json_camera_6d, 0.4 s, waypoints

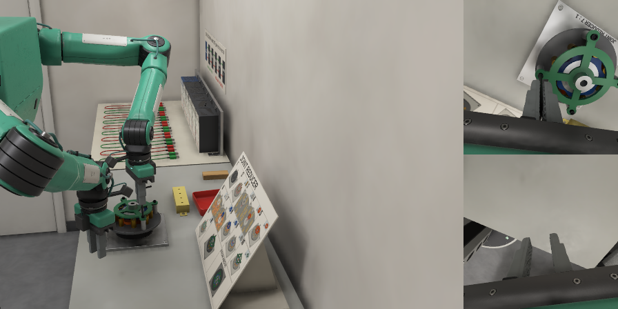R -342 244 1340, -2 93 37, 74 26 -62, 26. L -266 133 1547, -1 93 37, -50 -32 80, 5. Base. Camera 843, 1 -93 -37
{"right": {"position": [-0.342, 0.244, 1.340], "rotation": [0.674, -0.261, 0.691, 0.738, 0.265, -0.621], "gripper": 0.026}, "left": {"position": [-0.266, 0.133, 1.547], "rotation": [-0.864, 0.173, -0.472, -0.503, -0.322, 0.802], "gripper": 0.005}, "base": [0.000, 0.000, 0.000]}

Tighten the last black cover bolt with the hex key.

{"right": {"position": [-0.342, 0.244, 1.340], "rotation": [0.674, -0.261, 0.691, 0.738, 0.265, -0.621], "gripper": 0.026}, "left": {"position": [-0.266, 0.133, 1.549], "rotation": [-0.907, -0.166, 0.388, 0.422, -0.330, 0.845], "gripper": 0.000}, "base": [0.000, 0.000, 0.000]}
